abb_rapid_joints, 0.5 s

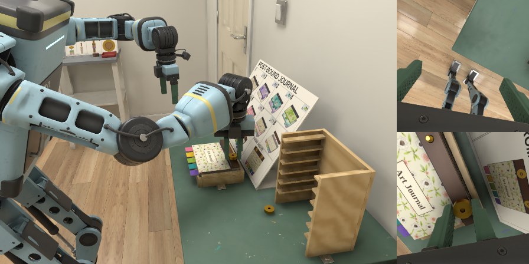R joints 76 3 -42 60 36 -103 135, 594 -87 72, -1 0 -100, 98 -18 -1, 25. L joints 102 51 -85 117 84 -90 -99, 434 225 160, 0 0 -100, 27 -96 0, 110. Torso joints 450. Base. Camera 390 -822 543, 12 88 -46, 99 -16 -3
T_ROB_R: MoveAbsJ [76.2,2.6,-41.7,60.1,35.7,-103.5,135.2], vmax, fine, tool0;
T_ROB_R: g_MoveTo 24.7;
T_ROB_L: MoveAbsJ [101.6,51.0,-85.0,116.5,83.6,-90.4,-99.0], vmax, fine, tool0;
T_ROB_L: g_MoveTo 110.0;
Set_torso [450.3];
Set_base [0.0,0.0,0.0];

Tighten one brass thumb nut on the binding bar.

T_ROB_R: MoveAbsJ [74.8,0.2,-36.3,59.6,30.2,-105.3,165.8], vmax, fine, tool0;
T_ROB_R: g_MoveTo 21.9;
T_ROB_L: MoveAbsJ [101.6,51.0,-85.0,116.6,83.6,-90.5,-99.0], vmax, fine, tool0;
Set_base [0.1,-0.2,0.0];
